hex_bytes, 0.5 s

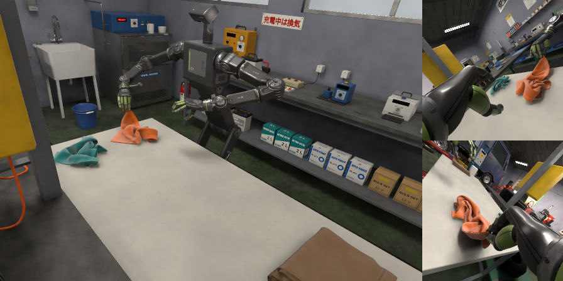R -467 640 1520, 15 87 -46, 24 -48 -84, 0, tips 16 35 123, 21 47 125, 5 42 123, -12 47 122, -28 84 110. L -122 545 1281, -65 76 1, 76 65 8, 62, tips 15 -8 124, 21 -86 125, 4 -86 125, -13 -86 122, -27 -86 110. Base. Camera 1549, 4 47 88, 100 -8 0

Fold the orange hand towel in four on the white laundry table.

912B565F08AF7848BBFFF80080080080080080080080080080080080080080080080080080080080080058F800800800800800800800800800800800800800800800800800800
